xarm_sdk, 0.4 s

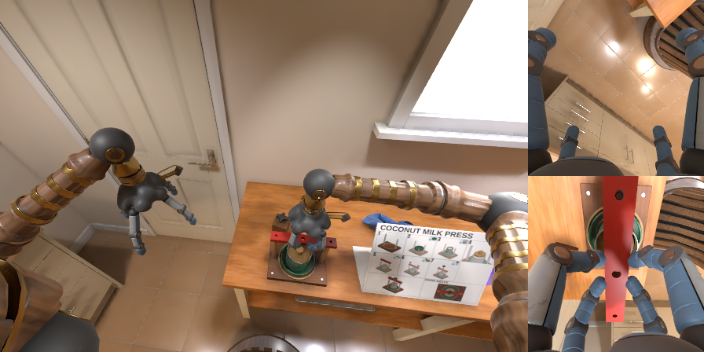R 487 -93 1076, -2 0 -100, -72 69 2, 42, tips 0 -31 178, 32 4 178, 3 30 178, -30 -3 177. L 444 386 1194, 0 0 -100, 0 -100 0, 195, tips 0 110 179, 110 0 179, 0 -110 179, -110 0 179. Base. Camera 118 11 1749, 70 8 -71, 11 -99 0
right.set_servo_cartesian([487.2, -92.5, 1075.8, 179.1, -0.5, -134.0])
right.set_gripper_position(183)
right.move_thumb(0.0, -31.4, 177.9)
right.move_index(31.8, 3.6, 177.5)
right.move_middle(3.5, 30.2, 177.9)
right.move_ring(-30.2, -3.0, 177.2)
left.set_servo_cartesian([444.3, 385.9, 1194.1, 179.9, 0.1, 0.0])
left.set_gripper_position(850)
left.move_thumb(0.0, 109.8, 178.8)
left.move_index(109.8, 0.0, 178.8)
left.move_middle(0.0, -109.8, 178.8)
left.move_ring(-109.8, 0.0, 178.8)
base.move(0.0, 0.0, 0.0)

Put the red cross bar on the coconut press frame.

right.set_servo_cartesian([487.2, -92.6, 1067.0, 178.8, -0.3, -134.0])
right.set_gripper_position(117)
right.move_thumb(2.0, -17.4, 170.9)
right.move_index(13.9, -11.2, 168.5)
right.move_middle(-11.2, 12.1, 169.0)
right.move_ring(-14.2, 11.8, 169.2)
left.set_servo_cartesian([444.1, 385.7, 1194.2, 179.9, 0.1, 0.0])
